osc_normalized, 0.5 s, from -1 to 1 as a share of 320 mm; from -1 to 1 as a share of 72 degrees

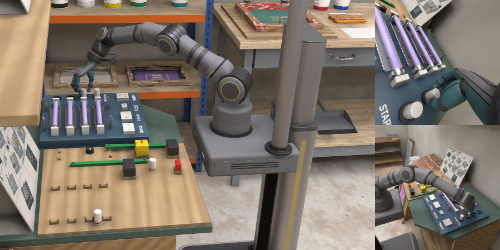R 553 -303 65, 0 0 -100, 92 39 0, 23, tips 12 21 105, 18 57 106, 3 57 105. Base. Camera 558 1709 969, -18 -87 -46, -98 17 5

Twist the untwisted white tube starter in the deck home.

[0.002, 0.000, -0.002, 0.000, -0.001, -0.083, 0.99, 0.010, 0.074, -0.030, -0.003, -0.049, -0.018, 0.003, -0.022, -0.009, 0.000, 0.000, 0.000]
